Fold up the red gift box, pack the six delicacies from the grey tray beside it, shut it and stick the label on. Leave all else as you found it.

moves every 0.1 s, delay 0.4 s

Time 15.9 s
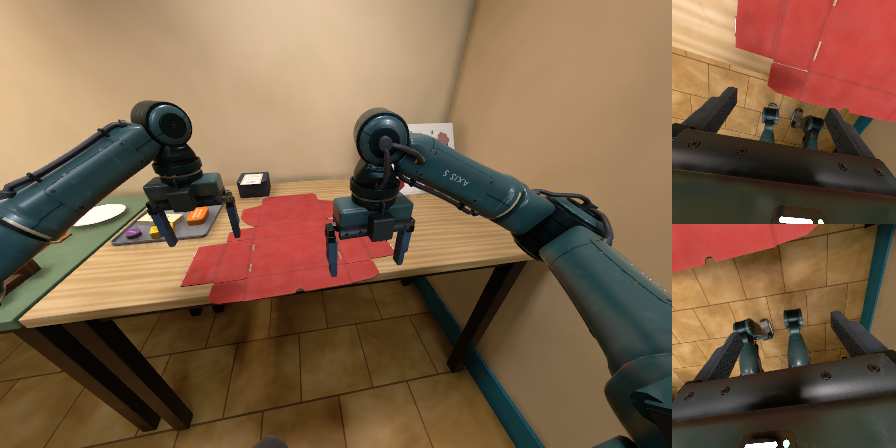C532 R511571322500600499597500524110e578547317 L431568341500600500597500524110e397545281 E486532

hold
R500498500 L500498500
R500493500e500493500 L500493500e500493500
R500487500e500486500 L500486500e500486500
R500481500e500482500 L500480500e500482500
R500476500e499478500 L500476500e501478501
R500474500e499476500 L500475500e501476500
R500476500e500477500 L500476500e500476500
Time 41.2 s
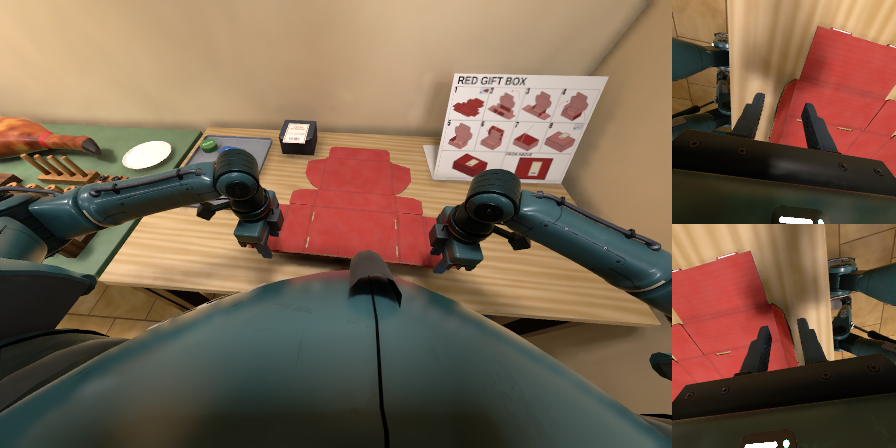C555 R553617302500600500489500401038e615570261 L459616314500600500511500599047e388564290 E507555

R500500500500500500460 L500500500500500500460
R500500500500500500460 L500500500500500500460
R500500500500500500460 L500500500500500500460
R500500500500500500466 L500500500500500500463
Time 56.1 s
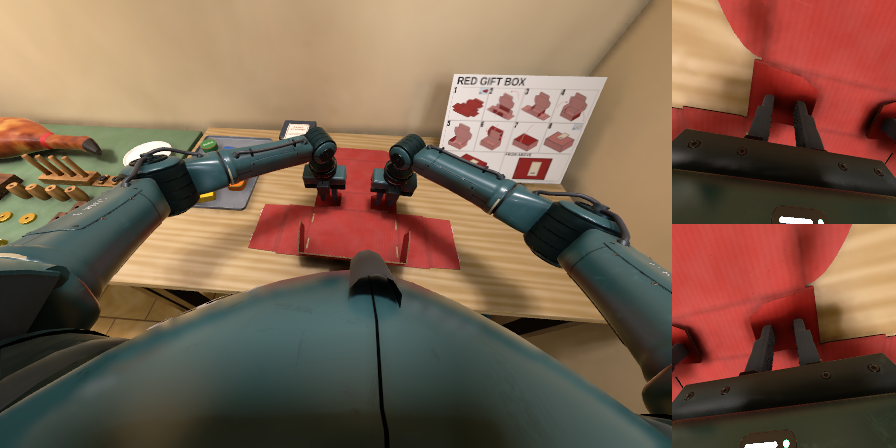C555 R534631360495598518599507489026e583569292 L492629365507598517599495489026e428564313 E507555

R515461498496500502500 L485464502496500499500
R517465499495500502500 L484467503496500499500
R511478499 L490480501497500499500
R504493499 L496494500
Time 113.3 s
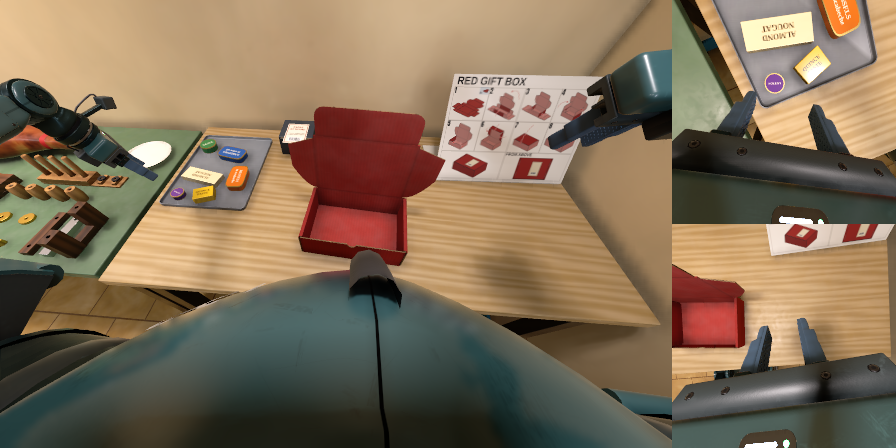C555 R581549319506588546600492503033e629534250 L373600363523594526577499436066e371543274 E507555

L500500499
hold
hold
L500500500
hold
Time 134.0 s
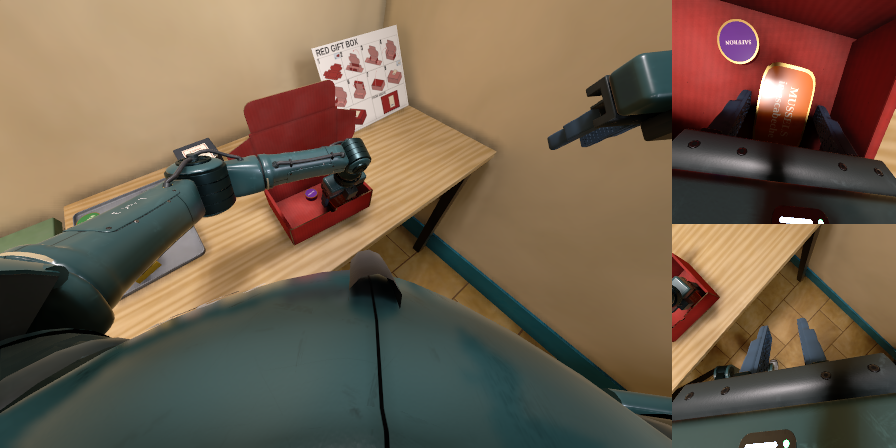C555 R581550319506588546600492503033e629534250 L497627365483595528584500554078e442564314 E507555

L455479472
L449491468
L447496466
L446498465
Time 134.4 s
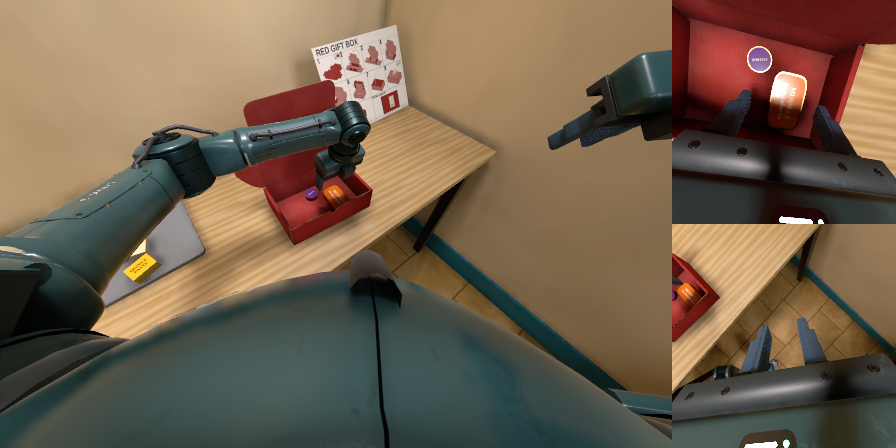C555 R581550319506588546600492503033e629534250 L493608362483594528585500553078e436557316 E507555

L446498465e445494472
L446499465e446491467
L446499466e449489462
L446498466
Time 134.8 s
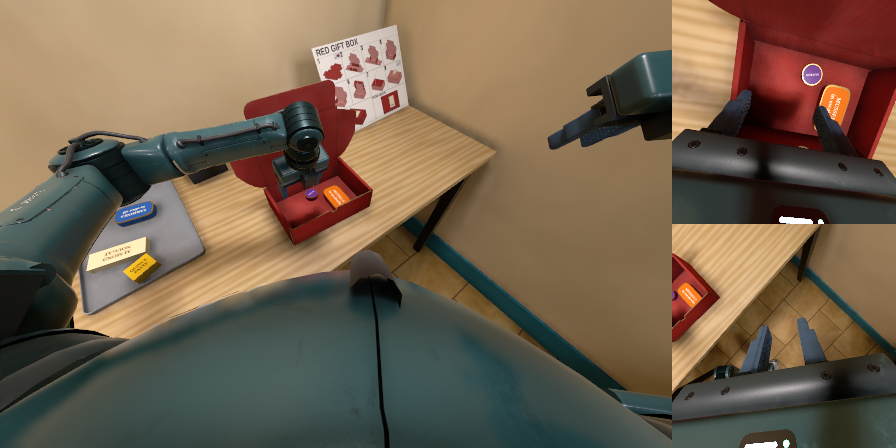C555 R581549319506588546600492503033e629534250 L471604348483594528585499553078e412556311 E507555

L444498471499496500500
L441499481499491500500
L439500495499483501500
L439500510500475501500
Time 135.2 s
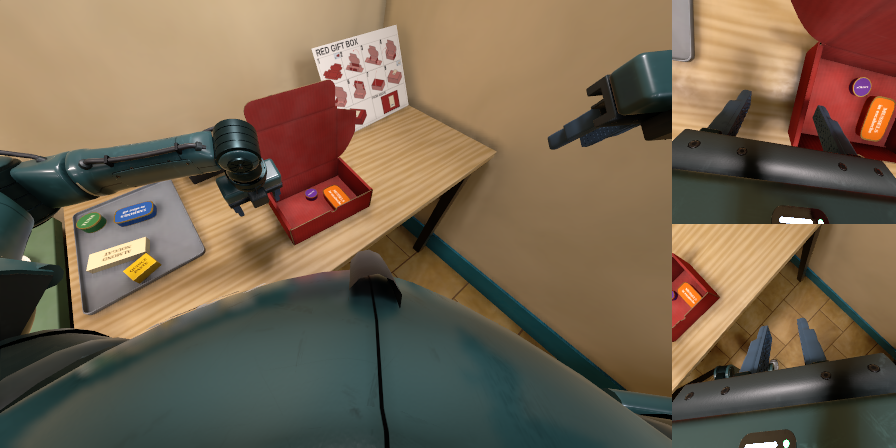C555 R581549319506588546600492503033e629534250 L448603334483594528585500553078e389553297 E507555

L439500519500470500500
L440500522500469500500
L441500522500469501500
L441500522500469501500
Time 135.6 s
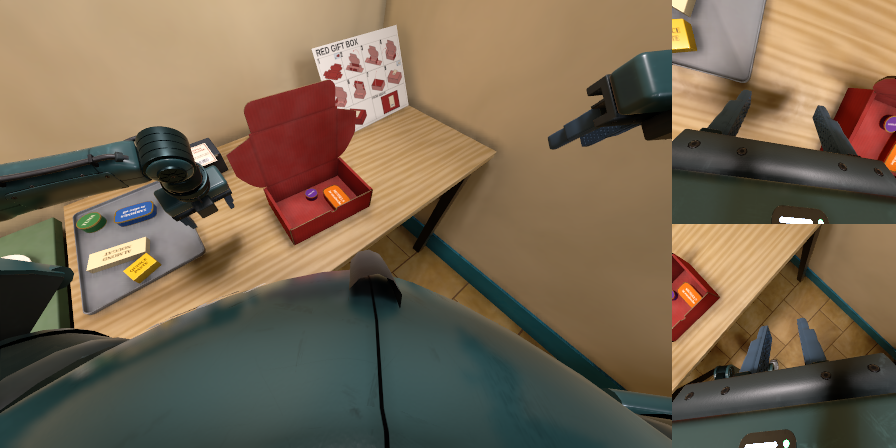C555 R581549319506588546600492503033e629534250 L422602328478595524573500568078e372546276 E507555

L441500522500469500500e503497508
L442500523500469500500
L443500523500469501500
L443501523500469501500
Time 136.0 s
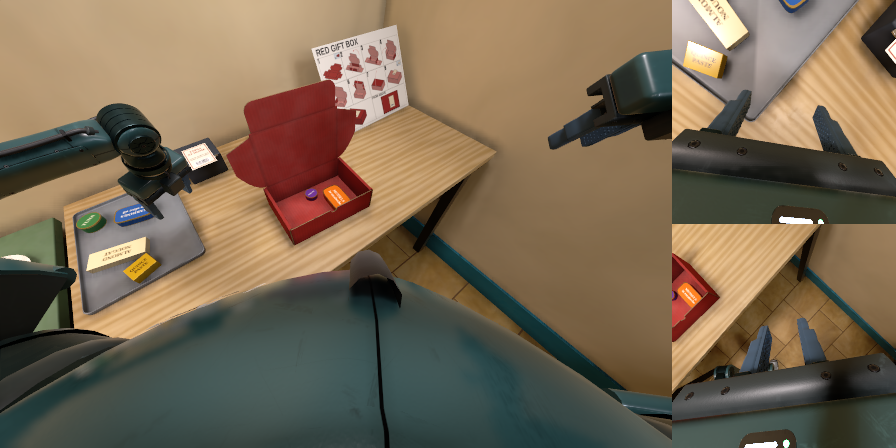C555 R581549319506588546600492503033e629534250 L396602337470595511535500594078e369543271 E507555

L450500520501473501500
L462500515501480501500
L476500510500487501500
hold
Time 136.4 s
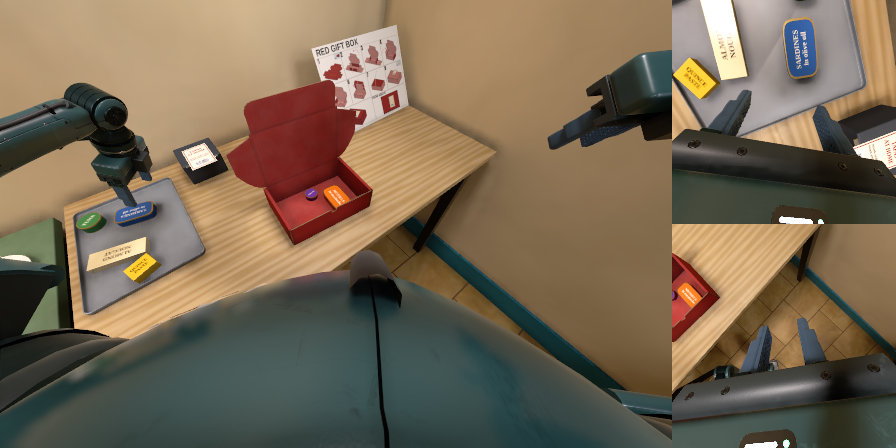C555 R581549319506588546600492503033e629534250 L371602347468595495488501599078e371544276 E507555

L499499502
hold
hold
L494517495500499500506
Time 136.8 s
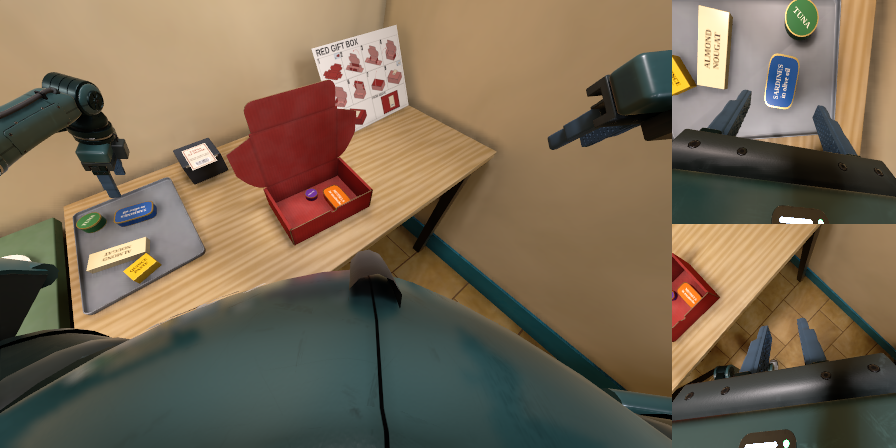C555 R581549319506588546600492503033e629534250 L356602353471595487461501592078e377546285 E507555

L487535490
L485542490
L488541492
L494534496
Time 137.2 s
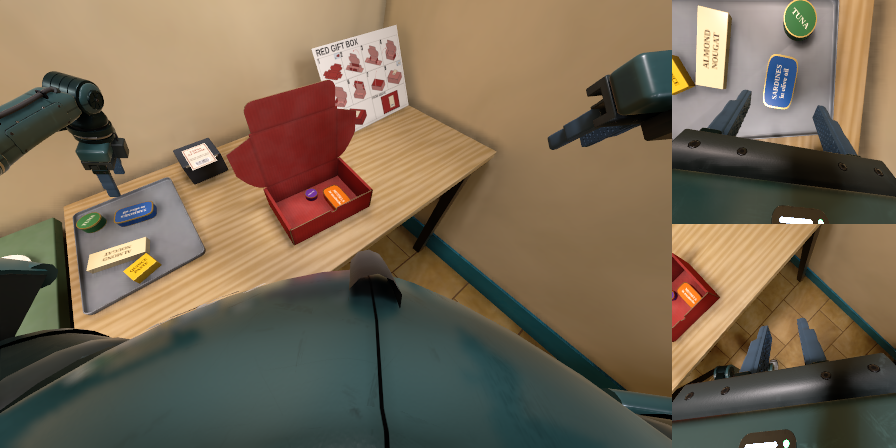C555 R581549319506588546600492503033e629534250 L356603353470595487461500592078e377546285 E507555

L498527498
L500524500
L501522500
L501514500
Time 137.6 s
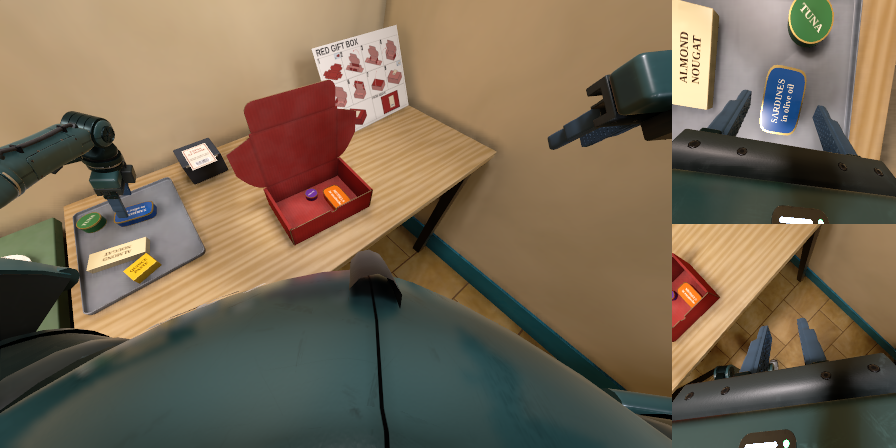C555 R581549319506588546600492503033e629534250 L351620349470595487460501592081e377551284 E507555

hold
hold
hold
L500500500500500500464
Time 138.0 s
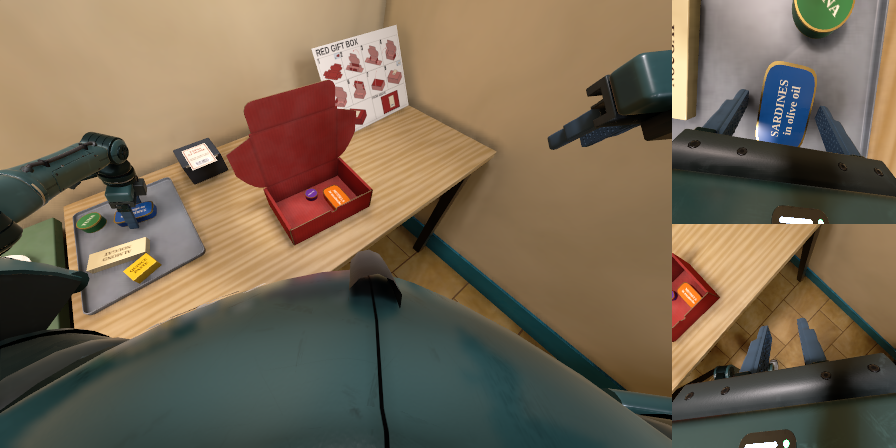C555 R581549319506588546600492503033e629534250 L351630349470595487460501592084e380556285 E507555

hold
hold
hold
hold
hold
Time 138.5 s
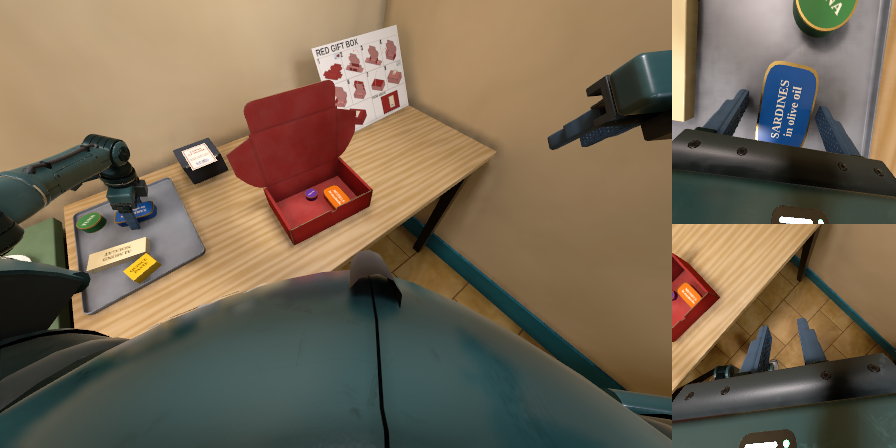C555 R581549319506588546600492503033e629534250 L351630349470595487460500592080e380556285 E507555

L500498500
L500485500e495489498
L500469501
L503454499
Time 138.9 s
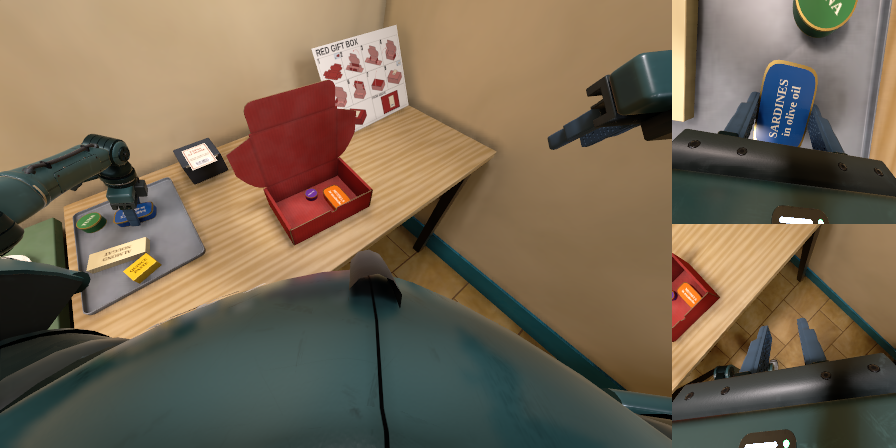C555 R581549319506588546600492503033e629534250 L351630349470595487460500592057e380556285 E507555

L509447498500501500500
L520452494500508500500
L532464490500517500500
L543479486499524500500
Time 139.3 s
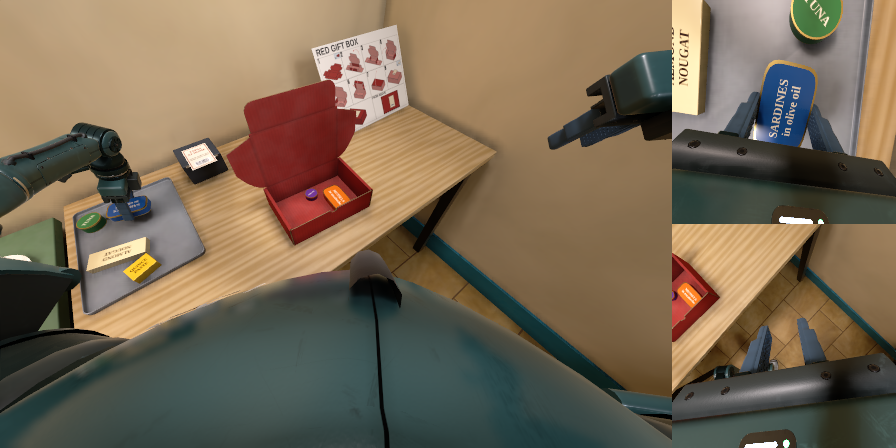C555 R581549319506588546600492503033e629534250 L351622349470595487461500592057e378552284 E507555

L552490485499528500500
L556497484499529499500
L558500483499529499500
L558501483500528499500
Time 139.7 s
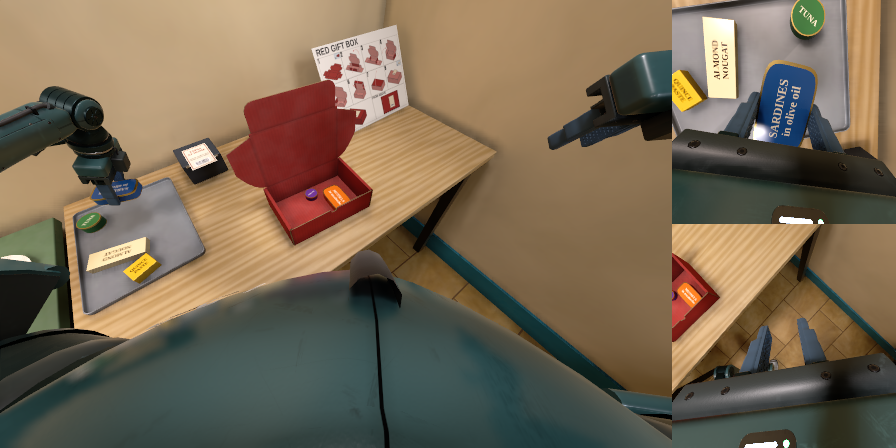C555 R581549319506588546600492503033e629534250 L361603345468594493477499597057e372545276 E507555

L558501483500528499500
L558501482499529499500
L559501483499529500500e503501509
L560501483500529500500e506503514
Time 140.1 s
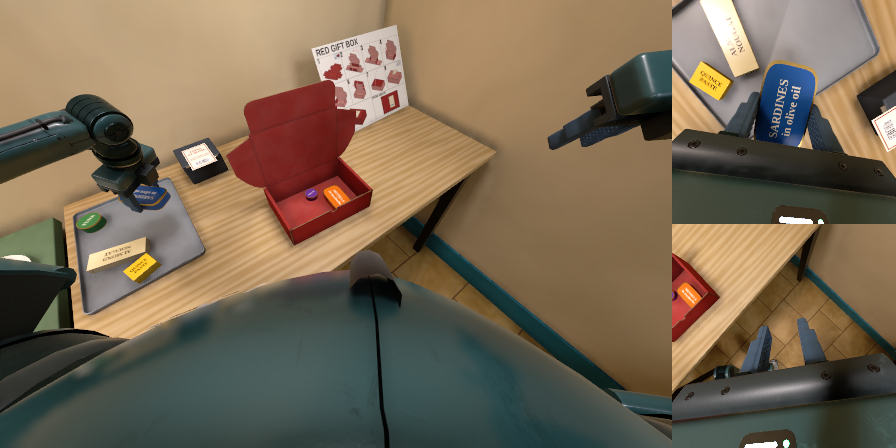C555 R581549319506588546600492503033e629534250 L385602338468594507520500598057e368542269 E507555

L560500486500528499500
L561501492499526499500
L561502501500522500500
L559503511500513500500
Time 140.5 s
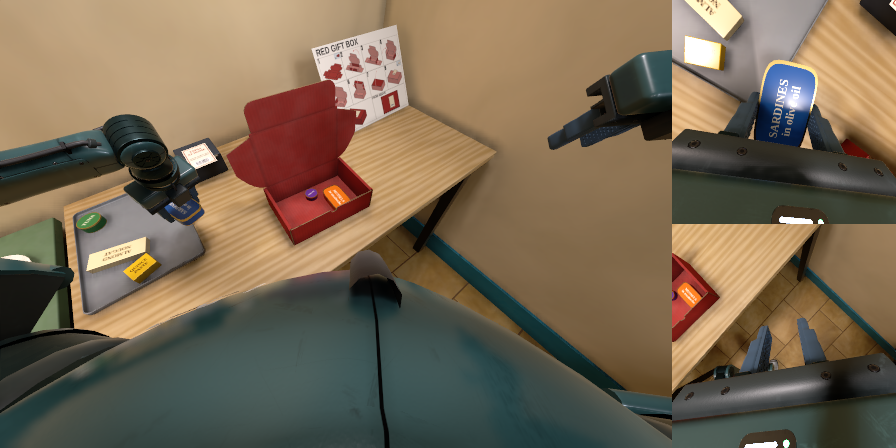C555 R581549319506588546600492503033e629534250 L410602330473594519559500581057e369543270 E507555

L555503519
L553503526500501499500
L552503530e547510540
L551503531
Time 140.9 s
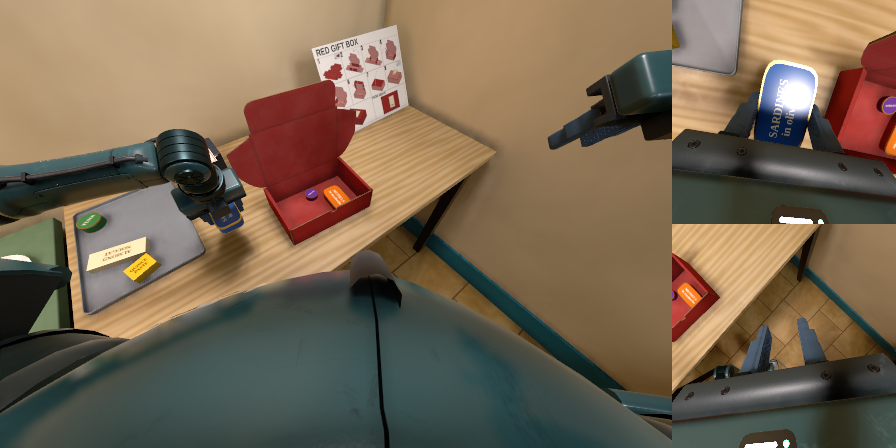C555 R581549319506588546600492503033e629534250 L436603328481594527583500555057e375548282 E507555

L549503530
L539502525
L528501518
L514501510
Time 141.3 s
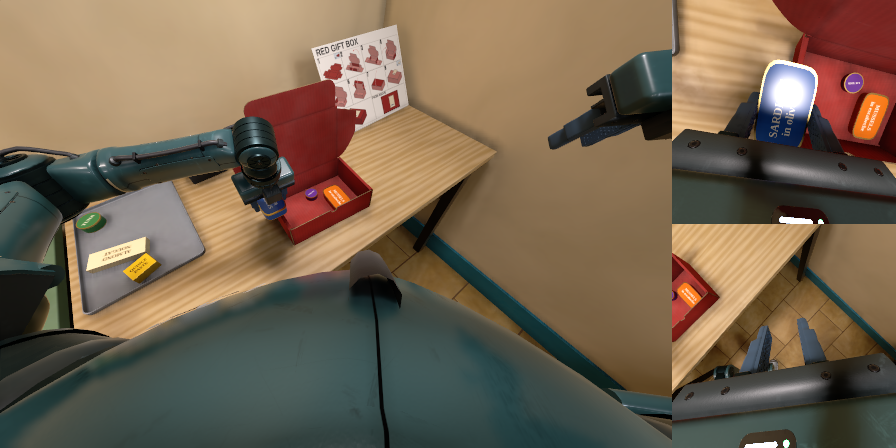C555 R581549319506588546600492503033e629534250 L459604340482595527584500553057e395555301 E507555

L504500503
hold
hold
L499518500
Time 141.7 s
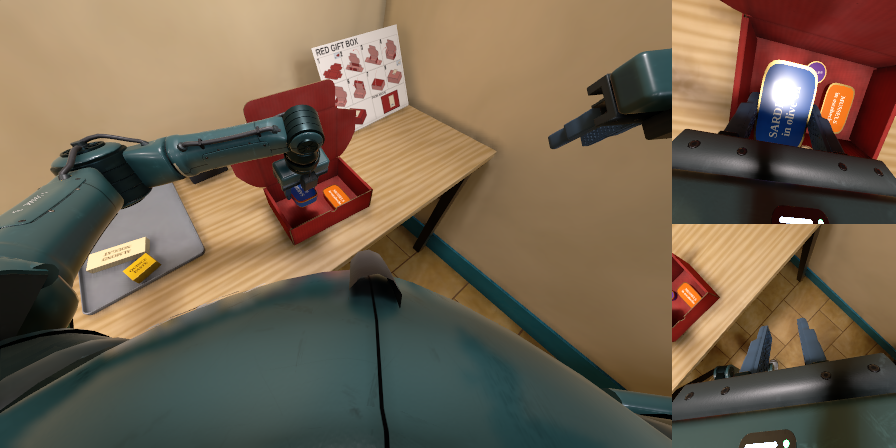C555 R581549319506588546600492503033e629534250 L475605349483595527585500553057e412557310 E507555

L499536499
L500543498e503516495
L500540499500499500500e504513496
L500531499
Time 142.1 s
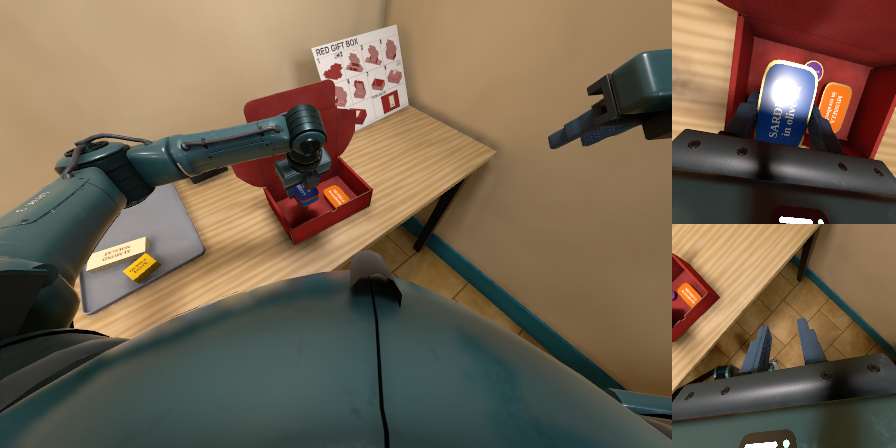C555 R581549319506588546600492503033e629534250 L475605350483594528585499553057e413557311 E507555

L500522499
L500516500
L500515500
L500509500
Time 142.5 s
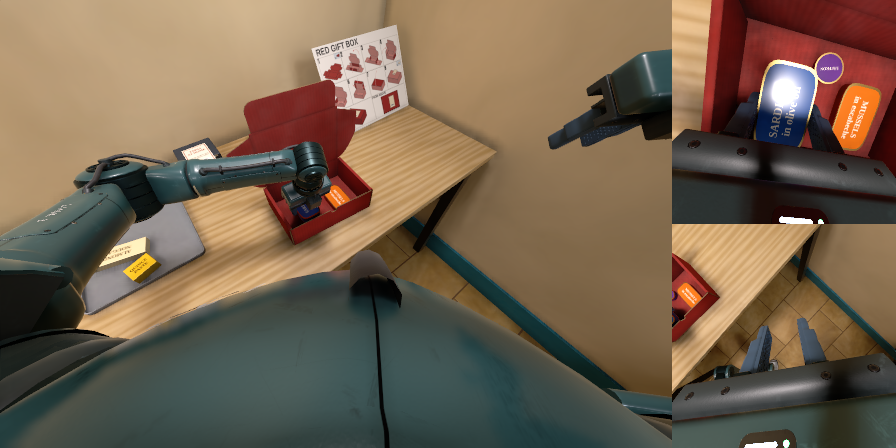C555 R581549319506588546600492503033e629534250 L475624349482595527584500554057e414564309 E507555

hold
hold
L500502500500500500519
hold
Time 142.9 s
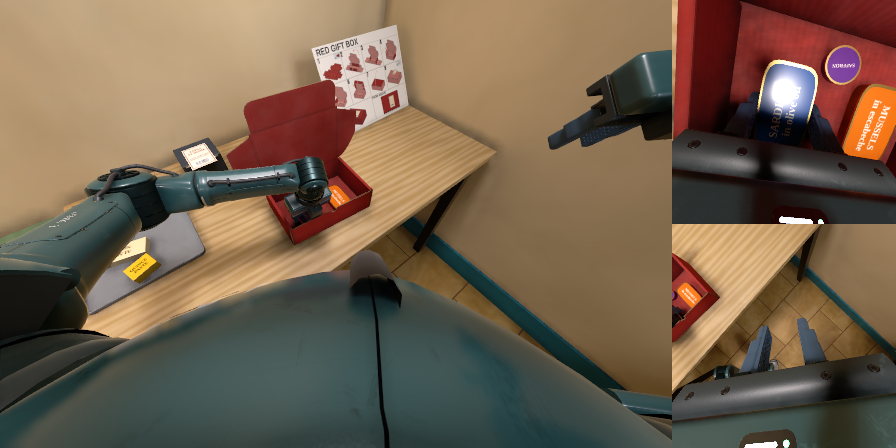C555 R581549319506588546600492503033e629534250 L475631349482595527584500554057e415568307 E507555

hold
hold
hold
hold
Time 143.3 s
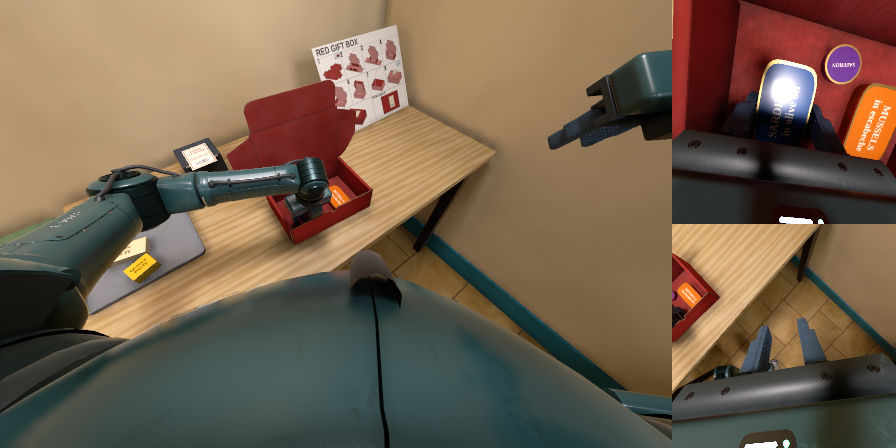C555 R581549319506588546600492503033e629534250 L475631350482595527584500554066e415568307 E507555

L499493499
L499478499
L499460500
L496447499e491477506
L486449492e482475502
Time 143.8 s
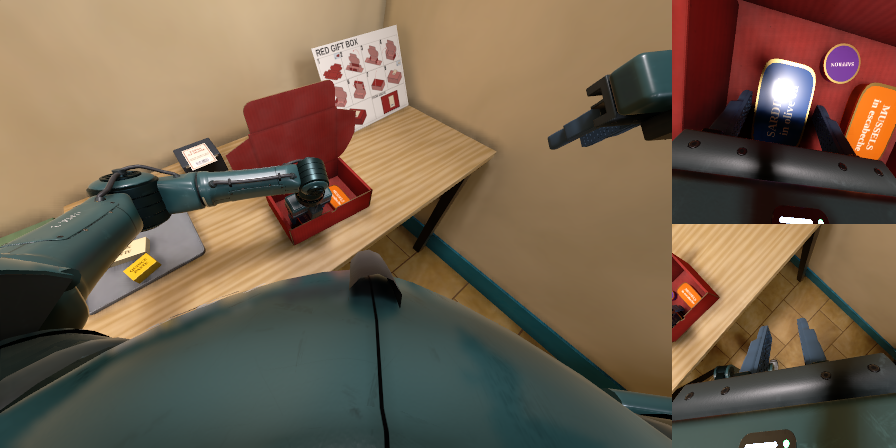C555 R581549319506588546600492503033e629534250 L475631349482595527584500554076e416568308 E507555

L470462481
L456477473
L449489469
L447495467
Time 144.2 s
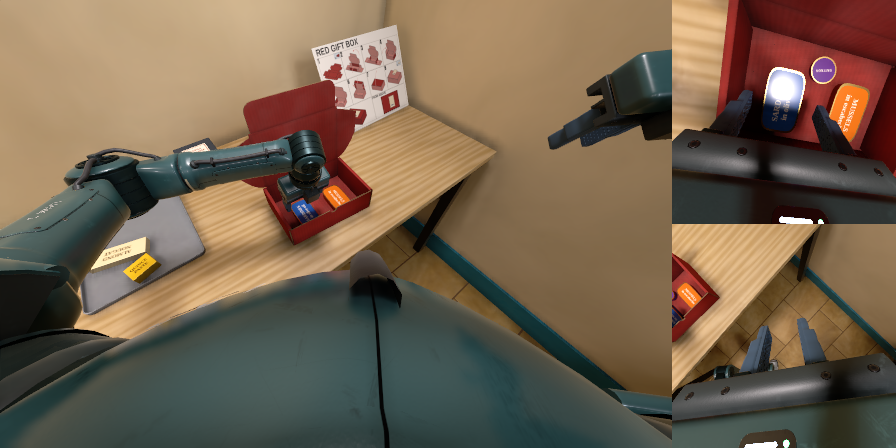C555 R581549319506588546600492503033e629534250 L473612349483594528584500554076e413562309 E507555

L447497467
L446498469500498500500
L444498474500494501500
L444498481499486502500
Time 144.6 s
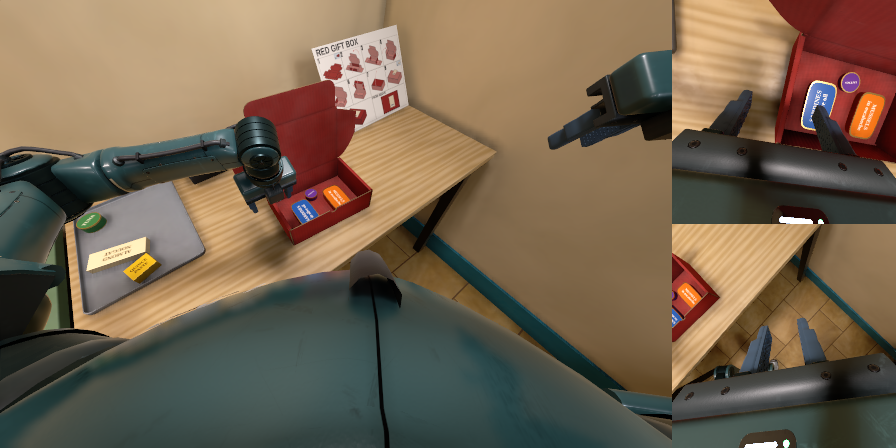C555 R581549319506588546600492503033e629534250 L454603337483594528584500554076e395556301 E507555

L444499489500476503500
L444500494500469503500
L443500496500467503500
L443500497501467503500
